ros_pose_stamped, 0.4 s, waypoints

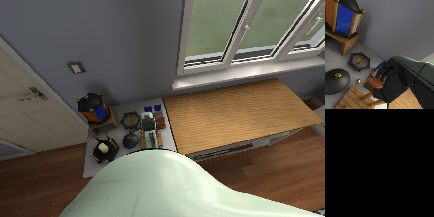R 545 26 961, 1 0 -100, 100 4 1, 30, tips 19 31 148, 31 80 150, 8 81 150, -13 48 80. Base. Camera 100 -13 1787, 56 -10 -82, -18 -98 0
pose: {position: {x: 0.5452, y: 0.0258, z: 0.9608}, orientation: {x: 0.692, y: 0.722, z: 0.004, w: 0.001}}
gripper: {position: 0.0302}
thumb: {thumb_x: 0.0193, thumb_y: 0.0313, thumb_z: 0.1483}
index: {index_x: 0.0311, index_y: 0.0803, index_z: 0.1496}
middle: {middle_x: 0.0079, middle_y: 0.0809, middle_z: 0.1500}
ring: {ring_x: -0.0133, ring_y: 0.0482, ring_z: 0.0800}
base: {forward: 0.0000, left: 0.0000, turn_left: 0.000}

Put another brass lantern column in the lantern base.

pose: {position: {x: 0.5432, y: 0.0036, z: 0.9404}, orientation: {x: 0.693, y: 0.721, z: 0.001, w: 0.003}}
thumb: {thumb_x: 0.0194, thumb_y: 0.0309, thumb_z: 0.1480}
index: {index_x: 0.0309, index_y: 0.0809, index_z: 0.1494}
middle: {middle_x: 0.0078, middle_y: 0.0811, middle_z: 0.1493}
ring: {ring_x: -0.0132, ring_y: 0.0481, ring_z: 0.0795}
